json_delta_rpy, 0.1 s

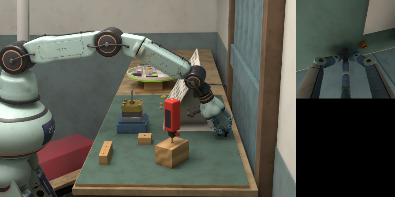R 788 -27 40, 45 12 -88, 55 74 38, 13, tips 0 -16 146, 12 8 146, -11 7 145. Base. Camera 614 -1718 693, -7 95 -29, 100 6 -2

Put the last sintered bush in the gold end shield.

{"arm": {"position": {"x": -12.4, "y": -5.8, "z": -0.6}, "rotation": {"roll": 0.0, "pitch": 0.2, "yaw": -0.1}, "grip": 0.00}}
